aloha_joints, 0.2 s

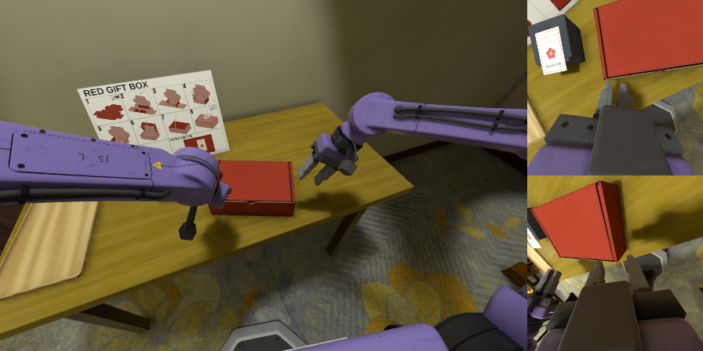R joints 149 54 32 114 -27 -65 61, 471 -196 151, 9 42 -90, -17 -89 -43, 42. L joints 153 16 44 125 -63 -52 71, 455 64 143, 48 0 -88, -47 -85 -25, 14. Torso joints 635. Base. Camera 128 -13 569, 66 -11 -75, -16 -99 0
[2.674, 0.275, 0.770, 2.183, -1.091, -0.907, 1.242, 0.15, 2.608, 0.939, 0.556, 1.994, -0.466, -1.136, 1.056, 0.45, 0.635, 0.000, 0.000, 0.000]

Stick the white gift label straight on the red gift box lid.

[2.708, 0.329, 0.695, 2.273, -1.309, -0.882, 1.149, 0.19, 2.844, 1.024, 0.427, 2.155, -0.526, -1.356, 1.252, 0.57, 0.636, 0.000, 0.000, 0.000]
